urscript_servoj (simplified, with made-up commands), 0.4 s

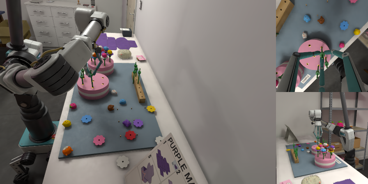R joints 137 41 -90 113 -59 100 64, 420 -92 179, 0 0 -100, -98 -18 0, 14, tips 0 -13 198, 12 7 199, -11 6 199. Torso joints 167. Base. Camera 505 -844 652, 20 76 -62, 98 -17 11
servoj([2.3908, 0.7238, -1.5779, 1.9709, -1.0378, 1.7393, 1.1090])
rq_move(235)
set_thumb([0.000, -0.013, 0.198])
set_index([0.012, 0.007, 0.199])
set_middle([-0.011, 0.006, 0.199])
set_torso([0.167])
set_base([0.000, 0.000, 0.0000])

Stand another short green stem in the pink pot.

servoj([2.3743, 0.7295, -1.5880, 1.9911, -1.0557, 1.7196, 1.1147])
rq_move(255)
set_thumb([0.000, 0.002, 0.193])
set_index([-0.007, -0.004, 0.191])
set_middle([0.008, -0.004, 0.190])
